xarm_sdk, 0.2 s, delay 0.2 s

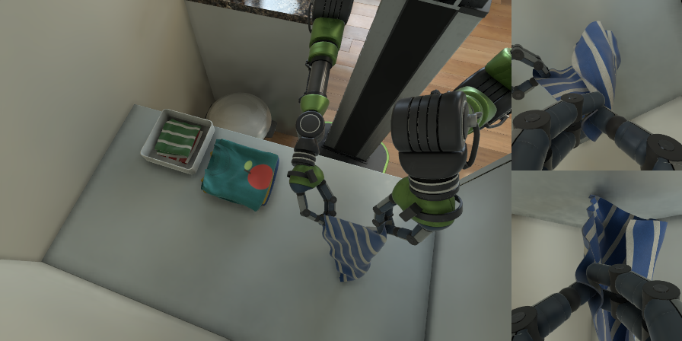R 520 -39 143, 58 73 -35, -80 59 -11, 0, tips 0 -7 143, 12 0 145, -12 0 144. L 531 57 307, 20 -2 -98, 51 86 9, 0, tips 0 2 144, 12 -2 146, -12 -3 147. Base. Camera 708 -108 831, -32 -20 -93, -43 90 -5
right.set_servo_cartesian([520.1, -39.2, 142.5, -163.4, 68.3, -110.7])
right.set_gripper_position(0)
right.move_thumb(0.0, -7.2, 143.2)
right.move_index(11.5, 0.4, 144.9)
right.move_middle(-11.5, -0.3, 144.4)
left.set_servo_cartesian([530.5, 57.3, 306.5, 175.0, 10.2, 148.6])
left.set_gripper_position(0)
left.move_thumb(0.0, 2.0, 144.0)
left.move_index(11.5, -2.2, 146.3)
left.move_middle(-11.5, -2.9, 147.2)
base.move(0.0, 0.0, 0.0)

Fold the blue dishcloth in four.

right.set_servo_cartesian([503.8, -58.3, 149.3, -152.9, 67.2, -91.0])
right.move_thumb(0.0, 17.7, 127.6)
right.move_index(11.5, -19.2, 133.2)
right.move_middle(-11.5, -17.7, 133.6)
left.set_servo_cartesian([508.8, 59.8, 299.1, 174.8, 9.0, 142.2])
left.set_gripper_position(1)
left.move_thumb(0.0, -25.4, 125.3)
left.move_index(11.5, 20.7, 132.6)
left.move_middle(-11.5, 21.2, 132.8)
base.move(0.2, -0.1, 0.0)
